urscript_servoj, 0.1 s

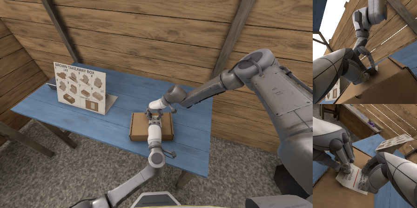R joints 80 34 -123 83 -1 13 81, 584 -13 96, -5 3 -100, 14 99 2, 31, tips 15 27 134, 24 74 135, 6 73 134, -11 75 131. L joints 4 7 -57 88 -78 -60 93, 521 -19 102, 70 4 -71, -71 -3 -71, 0, tips 17 -41 134, 18 -53 135, 7 -48 68, -11 -47 60. Torso joints 870. Base. Camera 132 -5 764, 64 -3 -76, -5 -100 0
servoj([1.3934, 0.5983, -2.1535, 1.4420, -0.0210, 0.2271, 1.4224]) # right
rq_move(180) # right
set_thumb([0.015, 0.027, 0.134]) # right
set_index([0.024, 0.074, 0.135]) # right
set_middle([0.006, 0.073, 0.134]) # right
set_ring([-0.011, 0.075, 0.131]) # right
servoj([0.0619, 0.1296, -1.0019, 1.5322, -1.3563, -1.0452, 1.6217]) # left
rq_move(255) # left
set_thumb([0.017, -0.041, 0.134]) # left
set_index([0.018, -0.053, 0.135]) # left
set_middle([0.007, -0.048, 0.068]) # left
set_ring([-0.011, -0.047, 0.060]) # left
set_torso([0.870])
set_base([0.000, 0.000, 0.0000])

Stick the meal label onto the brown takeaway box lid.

servoj([1.3834, 0.5930, -2.1517, 1.4290, -0.0205, 0.2303, 1.4160]) # right
rq_move(179) # right
set_index([0.024, 0.073, 0.136]) # right
set_middle([0.006, 0.075, 0.135]) # right
servoj([0.0636, 0.1289, -1.0010, 1.5302, -1.3544, -1.0438, 1.6214]) # left
rq_move(254) # left
set_thumb([0.019, -0.050, 0.131]) # left
set_index([0.020, -0.042, 0.130]) # left
set_ring([-0.011, -0.047, 0.061]) # left
set_base([0.000, 0.000, 0.0001])
